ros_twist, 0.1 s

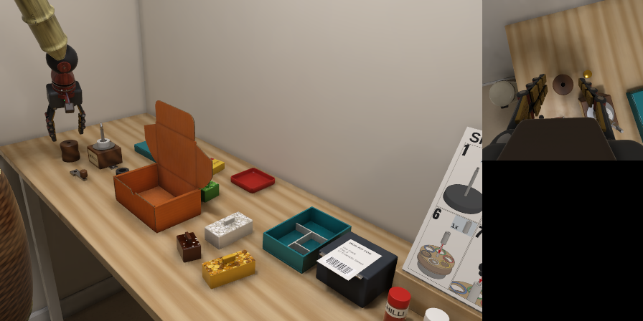R 607 261 101, 21 36 -91, 86 -52 -1, 72. Base. Camera -283 -847 625, 80 43 -43, 48 -88 2

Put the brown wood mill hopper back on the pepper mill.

twist: {linear: {x: -0.004, y: -0.007, z: -0.078}, angular: {x: 0.00, y: 0.00, z: 0.00}}
gripper: {position: 0.072}
cmd_vel: {linear: {x: 0.000, y: 0.000}, angular: {z: 0.00}}
